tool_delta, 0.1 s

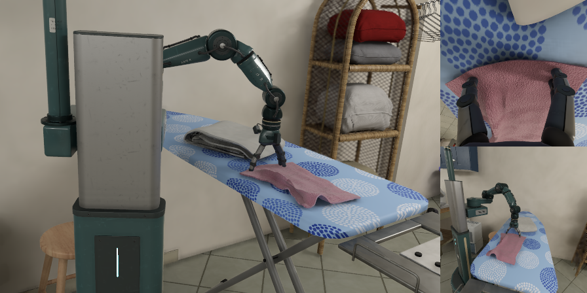R 182 469 1380, 0 100 0, 84 0 54, 106, tips 0 -65 122, 10 63 123, -10 63 123. Camera 1385, 2 29 96, 100 -6 0

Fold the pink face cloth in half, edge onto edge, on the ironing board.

R517501494500501495500t500502501i500498501m500498501
